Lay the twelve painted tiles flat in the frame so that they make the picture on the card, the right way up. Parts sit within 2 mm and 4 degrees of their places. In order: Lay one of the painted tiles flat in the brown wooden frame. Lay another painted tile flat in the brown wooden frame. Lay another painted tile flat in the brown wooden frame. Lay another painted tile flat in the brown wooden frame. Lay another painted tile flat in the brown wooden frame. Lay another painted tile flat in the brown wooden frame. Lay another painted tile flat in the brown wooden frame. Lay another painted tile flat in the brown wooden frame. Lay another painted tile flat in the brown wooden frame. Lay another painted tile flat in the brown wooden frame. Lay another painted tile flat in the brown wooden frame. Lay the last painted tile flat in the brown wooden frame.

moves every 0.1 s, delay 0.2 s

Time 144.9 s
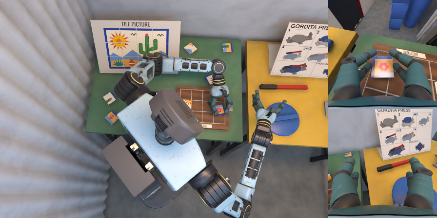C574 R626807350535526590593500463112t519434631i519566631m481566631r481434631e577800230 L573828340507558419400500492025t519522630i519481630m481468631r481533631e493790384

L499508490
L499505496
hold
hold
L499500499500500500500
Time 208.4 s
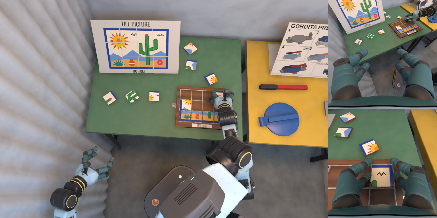C574 R576834367505563577600500494047t519467631i519530631m481535631r481464631e584801249 L441778279542557570586500449061t519539631i519462631m481461631r481539631e426775170

hold
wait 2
R501497500
R500492501500499500500
R497483509500495500500
R493475519499489500500
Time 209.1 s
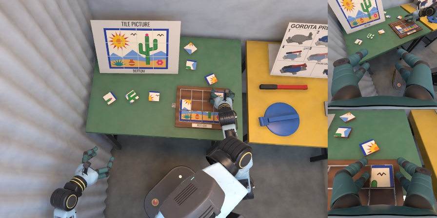C574 R576834367505563577600500494061t519462631i519539631m481539631r481461631e584801249 L441778279542557570586500449061t519539631i519462631m481461631r481539631e426775170

R487474536499480500500e547498548
R482481550498472500500t500497500i500503500m500503500r500497500
R479495556498468500500
R480507555498469500500
R485517542499476500500
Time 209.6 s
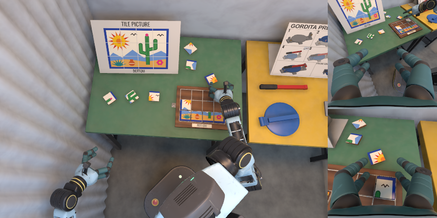C574 R571826378489564576599500515063t519460631i519540631m481540631r481460631e600800267 L441778279542557571586500449061t519539631i519462631m481461631r481539631e426775170

R491521528500484500500
R496518514500491500500
R498512505
R500506501
hold
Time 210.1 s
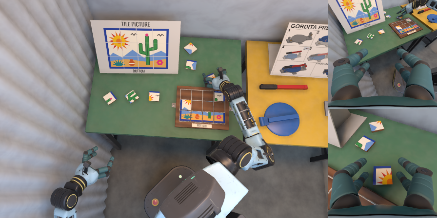C574 R565832392470566569592500540066t519459631i519541631m481541631r481459631e606797281 L442778279542557570586500449061t519539631i519462631m481461631r481539631e426775170

hold
hold
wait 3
R500505499
R500511498
R500513498
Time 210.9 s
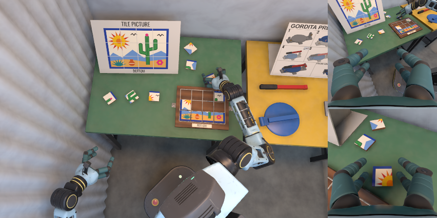C574 R565834392469566569591500542066t519459631i519541631m481541631r481459631e606797282 L442778279542557570586500449061t519539631i519462631m481461631r481539631e426775170

R501512499t500506500i500494500m500494500r500506500
Rt500512500i500488500m500488500r500512500
R500503500t500512500i500488500m500488500r500512500
R500503500t500512500i500488500m500488500r500512500
Rt500505500i500490500m500488500r500512500
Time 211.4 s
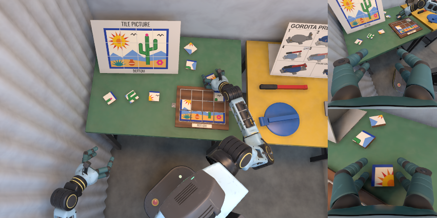C574 R565837392469565569591500542053t519466631i519535631m481536631r481462631e605798282 L441778279542557570586500449061t519539631i519462631m481461631r481539631e426775170

R501503501t500505500i500495500m500500499r500500499
Rt500501500i500499500m500498500r500501500
Rt500504499i500496499m500493499r500507499
Rt500504499i500494498m500491499r500509499
hold
hold
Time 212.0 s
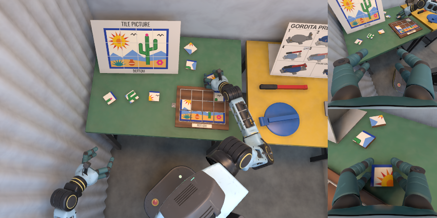C574 R565837392469566569591500542032t519476631i519524631m481532631r481465631e605798282 L441778279542557570586500449061t519539631i519462631m481461631r481539631e426775170

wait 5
R501500500
R499496499500501501500
R492486494500504501500e495504494
R482476487500508500500e486510489
R467470477500514500500
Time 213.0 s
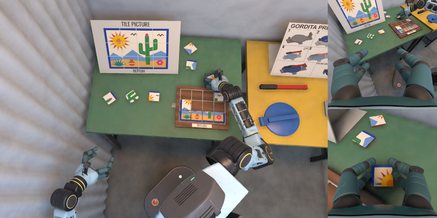C574 R564837392469566569591500541025t519479630i519520629m481532631r481466631e605798282 L442778279542557570586500449061t519539631i519462631m481461631r481539631e426775170

R455470469500519500500
R445475463501523500500
R441481461501525500500e427525472
R442490462501525500500e426518472
R447499465500523501500e432510474
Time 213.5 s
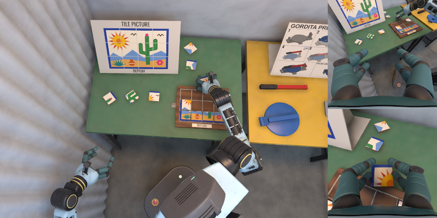C574 R550828382484566573598500522024t519479630i519519629m481531631r481466631e587807272 L441778279542558570586500449061t519539631i519462631m481461631r481539631e426775170

R459507472500518501500e447504478
R470513480500513501500e464501483
R483513488
R492511494
R498506497500501500500
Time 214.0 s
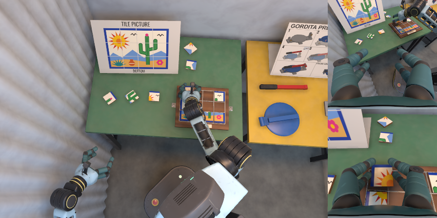C574 R533829371503566575600500496024t519479630i519519629m481531631r481466631e568809264 L441778279542557570586500449061t519539631i519462631m481461631r481539631e426775170

hold
hold
hold
hold
hold
hold
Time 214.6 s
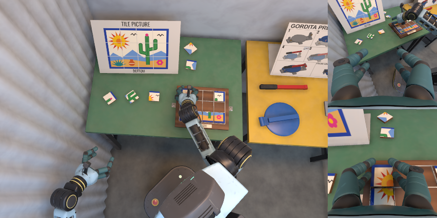C574 R532831370504566575600500494024t519479630i519519629m481531631r481466631e567809263 L441778279542557570586500449061t519539631i519462631m481461631r481539631e426775170

hold
hold
R501499501
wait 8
R501504499
R501507498
R501508498
R501507498
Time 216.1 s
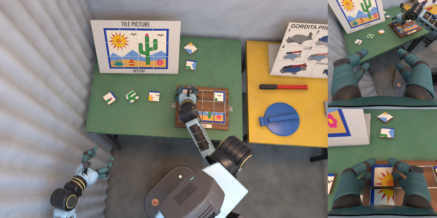C574 R532832370504566575600500494024t519479630i519519629m481531631r481466631e567809263 L441778279542557570586500449061t519539631i519462631m481461631r481539631e426775170

R501505499500499500500t500496500i500505501m500496499r500505499
Rt500488501i500513502m500502500r500499500
Rt500484501i500518502m500507500r500496500
Rt500486501i500516501m500507500r500495500
hold
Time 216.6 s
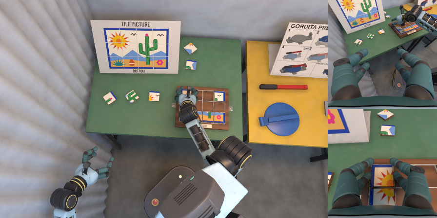C574 R532834370504566575600500495043t519469631i519529631m481534631r481465631e568809263 L441778279542557570586500449061t519539631i519462631m481461631r481539631e426775170

hold
Rm500501500r500499500
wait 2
R500497499
R497493499
R485487499501497500500
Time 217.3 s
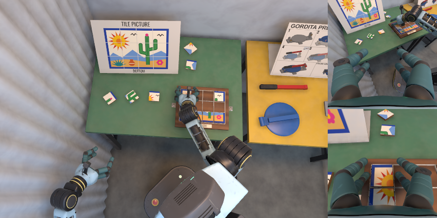C574 R532834370504566575600500495061t519461631i519539631m481539631r481461631e568809263 L441778279542557570586500449061t519539631i519462631m481461631r481539631e426775170

R470482499501494500500
R451480498502490500500e483503513
R436481497502487500500t500497500i500503500m500503500r500497500e479503517
R425484497503484501500
R420488496503483501500
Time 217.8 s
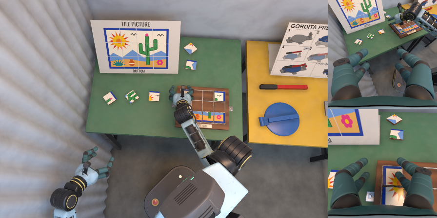C574 R519828369498565576600500503062t519461631i519539631m481539631r481461631e563810266 L441778279542557570586500449061t519539631i519462631m481461631r481539631e426775170

R418491496503482501500
R417493496503482501500e478500532
R417496496503482501500e479499536
R418498496503482502500e477496535
R419501496503482502500e471493529
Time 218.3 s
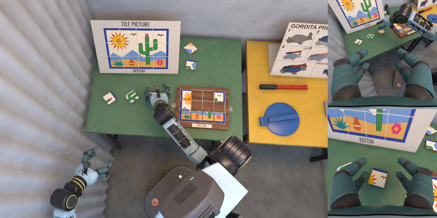C574 R490824368482562576597499523066t519458631i519541631m481541631r481459631e553810272 L441778279542557570586500449061t519539631i519462631m481461631r481539631e426775170

R418502496503482502500e468490529
R418505495503482502500e470487536
R420508496502482502500e469484536
R425511497502483502500e468481532
R433514497501484502500
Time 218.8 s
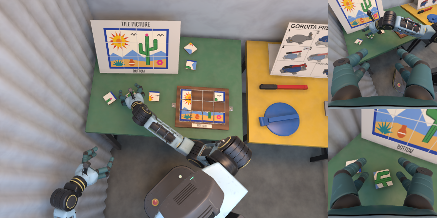C574 R453826366463558572589499546067t519458631i519541631m481541631r481458631e540806288 L441778279542557570586500449061t519539631i519462631m481461631r481539631e426775170

R447517497501487502500
R462518497501490502500
R478515498
R489510499
hold
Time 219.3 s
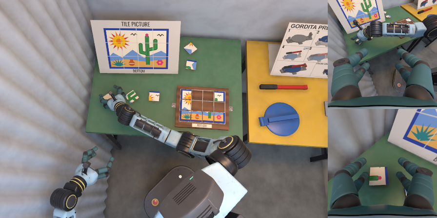C574 R432832365451556567580499560067t519458631i519541631m481541631r481458631e529799295 L441778279542557570586500449061t519539631i519462631m481461631r481539631e426775170

R500503500
hold
hold
hold
hold
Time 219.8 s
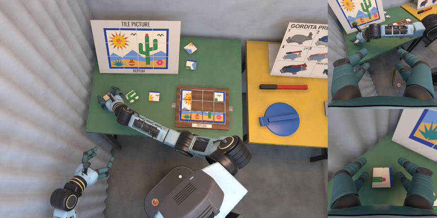C574 R431833365450556566579500561067t519458631i519541631m481541631r481458631e528799295 L441778279542557570586500449061t519539631i519462631m481461631r481539631e426775170

hold
R502504500
R503509499
R503512499
R502511499t500505500i500494500m500494500r500506500
R501508500t500511500i500488500m500488500r500512500
R501504501t500511500i500488500r500512500
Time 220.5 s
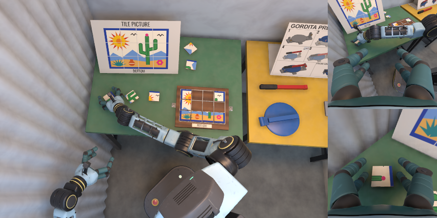C574 R432837364450556566579500561066t519459631i519541631m481541631r481459631e529799295 L441778279542557570586500449061t519539631i519462631m481461631r481539631e426775170

R501501501t500512500i500488500m500488500r500512500
Rt500511500i500490500m500492500r500508500
Rt500501499i500497499m500495499r500505499
Rt500500499i500497499m500492499r500508499
Rm500492498
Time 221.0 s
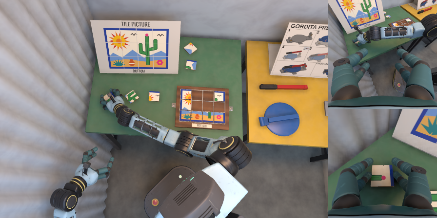C574 R431837364450556566579500561034t519475631i519526631m481533632r481467631e528799296 L441778279542557570586500449061t519539631i519462631m481461631r481539631e426775170

Rr500508499
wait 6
R503499501
R507496502500499500500
R520490504499498500500
R535484506499496500500
R554481508499493499500e552522504
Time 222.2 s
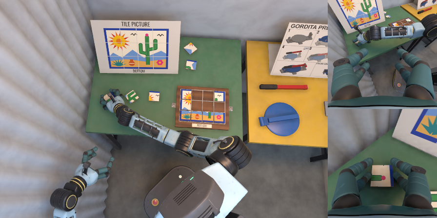C574 R432837365449556566579500561035t519473631i519525630m481533631r481467631e530800295 L441778279542557570586500449061t519539631i519462631m481461631r481539631e426775170

R569482510500491499500e567522509
R578484509500489499500e578518512
R582486507500488500500e584511513
R584487505500487500500e589502514
R585488503500486499500
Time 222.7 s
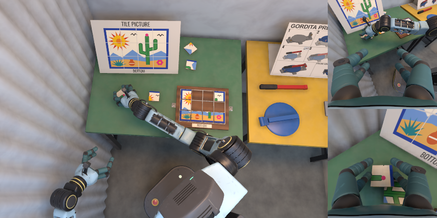C574 R455831369444557560573500568035t519473631i519525630m481533631r481467631e555808298 L441778279542557570586500449061t519539631i519462631m481461631r481539631e426775170

R585489500499485499500
R585490498499484499500
R585491496499484500500
R585492495500483500500
R584493493500482500500
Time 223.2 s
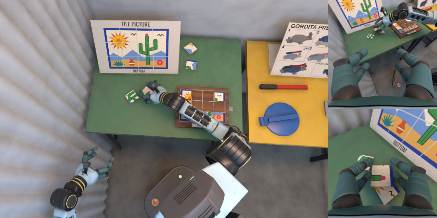C574 R488827370434558548559500581035t519473631i519525630m481533631r481467631e592801303 L441778279542557570586500449061t519539631i519462631m481461631r481539631e426775170

R583494492500481500500
R579495492500482500500e559420501
R575496494500482500500e537455479
R576498497501482501500
R579499498501481502500e506516454
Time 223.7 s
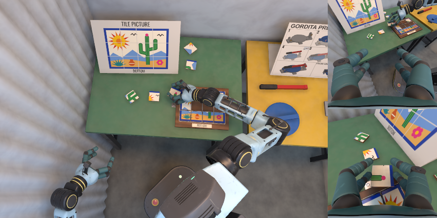C574 R521826367425559531538500592035t519473631i519525630m481533631r481467631e621772304 L442778279542557570586500449061t519539631i519462631m481461631r481539631e426775170

R578502498501480503500e498522463
R574505499501481503500e495518479
R561510500501484503500e495511494
R546513501500488502500
R530512501500492501500
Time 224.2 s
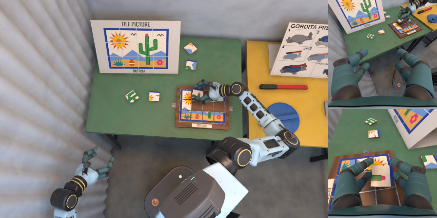C574 R550827366419558512515500599035t519473631i519525630m481533631r481467631e622777291 L442778279542557570586500449061t519539631i519462631m481461631r481539631e426775170

R517509500
R508506500
hold
hold
hold
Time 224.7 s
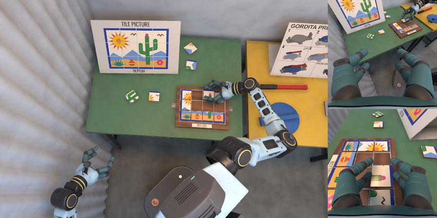C574 R559831367417556505506500600035t519473631i519525630m481533631r481467631e621779293 L442778279542558570586500449061t519539631i519462631m481461631r481539631e426775170

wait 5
R500499498
R499499498
hold
hold
hold
hold
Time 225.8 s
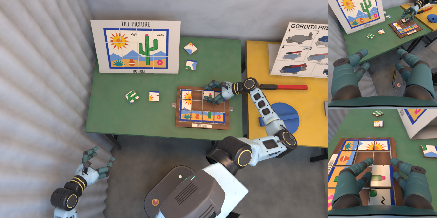C574 R559831367418557505506500600035t519473631i519525630m481533631r481467631e621779293 L442778279542558570586500449061t519539631i519462631m481461631r481539631e426775170

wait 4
R501502499
R501505499500501500500
R500506498
R500506498m500493499
Rt500497500i500503500m500496499r500504499
R500502499t500492501i500509501m500502500r500499500
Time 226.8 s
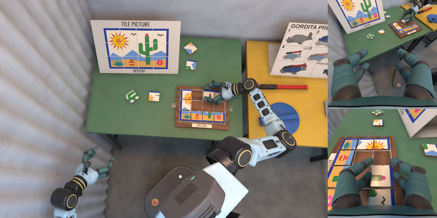C574 R559833366418556505506500600035t519473631i519525630m481533631r481467631e621779292 L442778279542558570586500449061t519539631i519462631m481461631r481539631e426775170

Rt500489501i500513501m500505500r500495500
Rt500491500i500512500m500506500r500495500
Ri500508500r500495500
Rr500497500
Rt500499500m500501500r500499500
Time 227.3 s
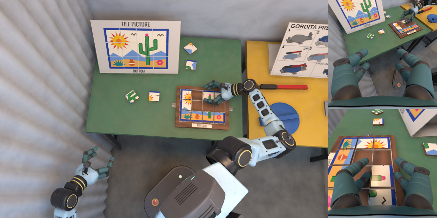C574 R559834366418557505507500600059t519462631i519537631m481538631r481462631e621780292 L442778279542558570586500449061t519539631i519462631m481461631r481539631e426775170

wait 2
R500496499
R497492499
R486485499
R472479499
R453478499500500499500
R438479500t500497500i500503500m500503500r500497500
